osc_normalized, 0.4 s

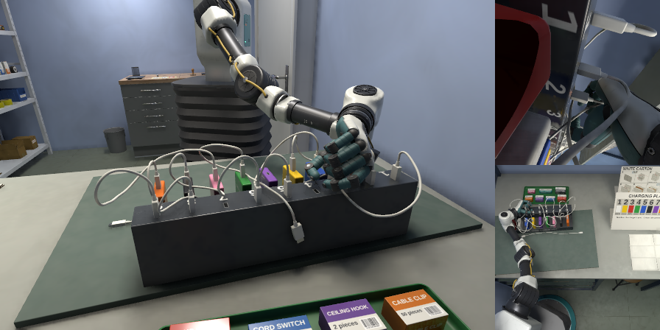R 390 -727 140, -72 -56 -42, 58 -81 7, 11, tips 17 28 107, 17 66 108, 6 43 74, -10 40 66, -22 39 59. Base. Camera 405 -1155 347, -26 88 -39, 96 28 -2

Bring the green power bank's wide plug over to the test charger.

[-0.030, -0.026, 0.101, 0.181, 0.002, -0.024, 0.78, 0.000, 0.000, 0.000, 0.000, 0.000, 0.000, 0.000, 0.000, 0.000, 0.000, 0.000, 0.000, 0.000, 0.000, 0.000, 0.000, 0.000, 0.000]
